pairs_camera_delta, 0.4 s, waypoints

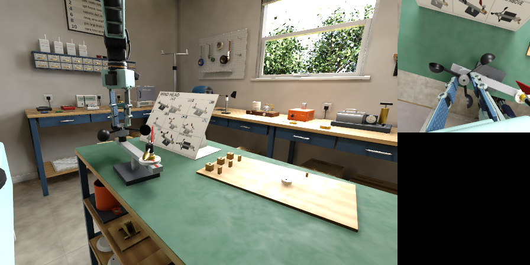R -290 -44 715, -2 97 23, 97 7 -23, 38. Base. Camera 294, 2 -97 -23

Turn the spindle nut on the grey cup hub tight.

position x=-1 y=-1 z=+0 rotation rx=+0.1 ry=-0.1 rz=+0.0 grip=-20
